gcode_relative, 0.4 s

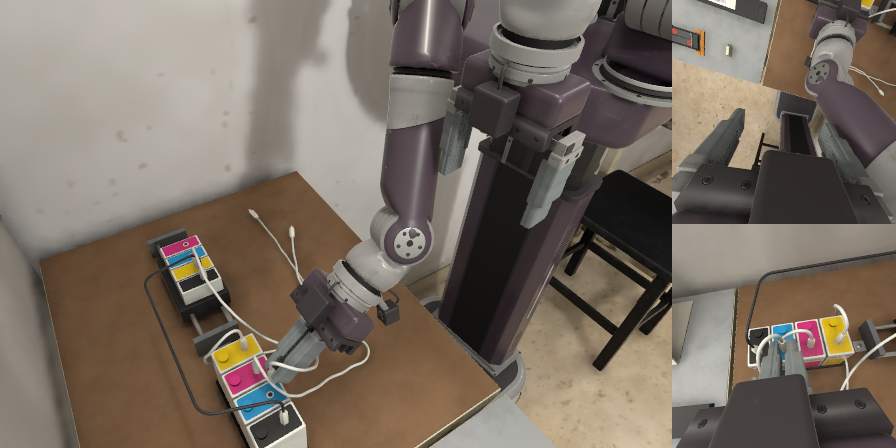R 570 107 133, 77 -6 -64, -7 -100 0, 9. L 354 189 373, 0 0 -100, 1 -100 0, 94. Camera 709 386 662, -46 -57 -68, -79 61 1

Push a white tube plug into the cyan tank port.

T1 G91 G1 X5.7 Y1.8 Z-2.2 A0.6 B-0.5 C-1.3 S0.0
T2 G91 G1 X0.1 Y0.0 Z0.0
